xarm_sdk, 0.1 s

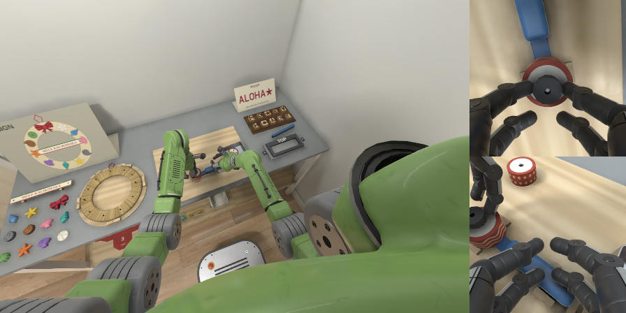R 545 -80 62, 55 47 -69, 65 -76 0, 5, tips 18 -11 146, 18 10 147, -18 11 147, -18 -11 146. L 533 51 63, 0 0 -100, -98 18 0, 27, tips 18 21 147, 18 -22 147, -18 -19 146, -18 18 147. Base. Camera 97 -23 832, 50 -17 -85, -33 -94 0
right.set_servo_cartesian([544.8, -80.1, 61.7, 179.7, -46.2, 41.1])
right.set_gripper_position(37)
right.move_thumb(18.4, -11.0, 146.4)
right.move_index(18.4, 10.4, 146.6)
right.move_middle(-18.4, 11.3, 146.5)
right.move_ring(-18.4, -11.1, 146.4)
left.set_servo_cartesian([532.9, 51.4, 62.8, -179.9, -0.1, -100.7])
left.set_gripper_position(179)
left.move_thumb(18.2, 20.9, 147.2)
left.move_index(18.4, -21.7, 147.0)
left.move_middle(-18.4, -19.3, 146.3)
left.move_ring(-18.4, 17.9, 146.8)
base.move(0.0, 0.0, 0.0)

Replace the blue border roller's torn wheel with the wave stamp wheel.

right.set_servo_cartesian([543.6, -80.0, 57.7, 179.8, -46.0, 41.2])
right.set_gripper_position(38)
right.move_thumb(18.4, -11.4, 146.8)
right.move_index(18.4, 10.8, 146.8)
right.move_middle(-18.4, 12.1, 147.6)
right.move_ring(-18.4, -11.7, 146.8)
left.set_servo_cartesian([536.8, 50.1, 62.0, -180.0, -0.1, -112.6])
left.set_gripper_position(59)
left.move_thumb(18.2, 4.7, 140.0)
left.move_index(18.4, 1.6, 137.3)
left.move_middle(-18.4, 0.7, 137.7)
left.move_ring(-18.4, -2.7, 137.1)
